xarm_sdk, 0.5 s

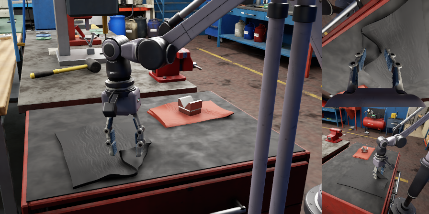R 366 315 40, -2 -5 -100, 49 87 -5, 52. Camera -351 478 411, 89 -31 -34, -33 -94 0
arm.set_servo_cartesian([366.1, 315.1, 40.2, -177.1, 0.2, 150.5])
arm.set_gripper_position(415)

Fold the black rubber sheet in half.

arm.set_servo_cartesian([363.6, 310.0, 37.7, -177.1, 0.2, 150.4])
arm.set_gripper_position(135)
